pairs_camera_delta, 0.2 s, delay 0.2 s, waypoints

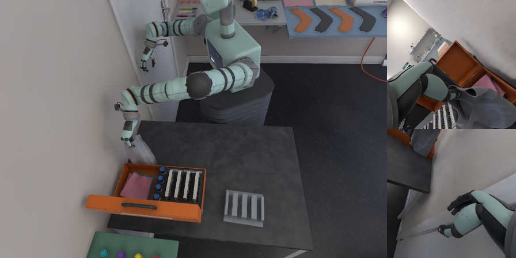R -247 -346 1257, 8 59 81, -67 63 -39, 36, tips 13 15 104, 18 64 105, 3 64 105. L -260 69 924, 5 74 67, 14 -67 73, 0, tips 12 -30 105, 17 -40 105, 3 -37 105. Base. Camera 1010, -8 -59 -80

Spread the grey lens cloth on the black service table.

R: position x=+0 y=+0 z=+0 grip=-1 thumb thumb_x=+0 thumb_y=+0 thumb_z=+0 index index_x=+0 index_y=+0 index_z=+0 middle middle_x=+0 middle_y=+0 middle_z=+0 | L: position x=-6 y=+60 z=-26 rotation rx=+1.0 ry=-2.8 rz=-3.5 thumb thumb_x=+3 thumb_y=-22 thumb_z=-9 index index_x=-1 index_y=+14 index_z=-7 middle middle_x=+2 middle_y=+6 middle_z=-4 | base forward=+0 left=+0 turn_left=+0.0
